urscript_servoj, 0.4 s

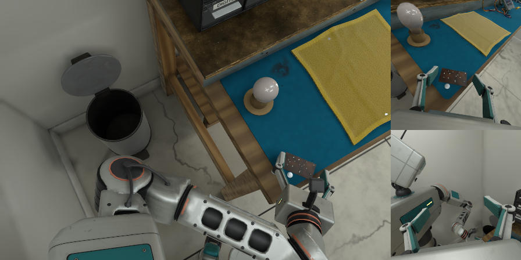R joints 61 40 -26 113 -63 82 -62, 379 -92 1380, -33 94 -8, 94 33 7, 144. L joints 49 30 -93 129 36 -115 -55, 470 83 884, 76 -10 -65, -13 -99 0, 99. Torso joints 351. Camera 281 321 1602, 27 5 -96, 28 -96 3
servoj([1.0690, 0.7036, -0.4594, 1.9740, -1.1022, 1.4308, -1.0862]) # right
rq_move(0) # right
servoj([0.8499, 0.5271, -1.6170, 2.2572, 0.6227, -2.0022, -0.9558]) # left
rq_move(81) # left
set_torso([0.351])

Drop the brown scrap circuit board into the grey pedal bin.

servoj([1.0692, 0.7029, -0.4601, 1.9724, -1.1026, 1.4315, -1.0871]) # right
servoj([0.8452, 0.5291, -1.6366, 2.2326, 0.5897, -1.9637, -0.9583]) # left
